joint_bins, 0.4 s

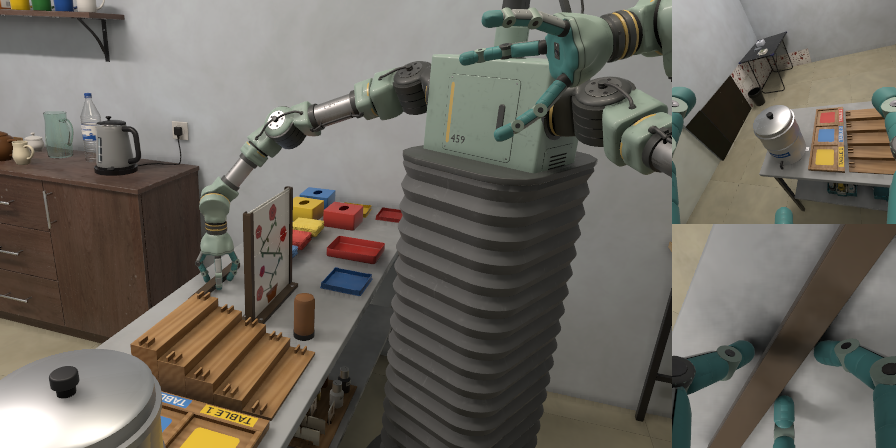R joints 55 61 -113 47 -71 46 21, 362 -626 15, 0 0 -100, -53 85 0, 54, tips 0 -35 147, 30 18 146, -30 18 146. L joints 59 59 -3 141 -122 93 -77, 422 210 657, 74 -61 -29, -59 -79 15, 142, tips 0 82 147, 71 -41 147, -71 -41 147. Torso joints 498. Base. Camera 1033 602 694, -63 -69 -34, -75 66 4

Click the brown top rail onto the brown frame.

128 127 128 127 128 129 127 68 128 137 128 119 123 128 137 123 128 128 128 127 128 128 128 128 255 128 128 128 128 128 128 128 128 128 128 128 128 128
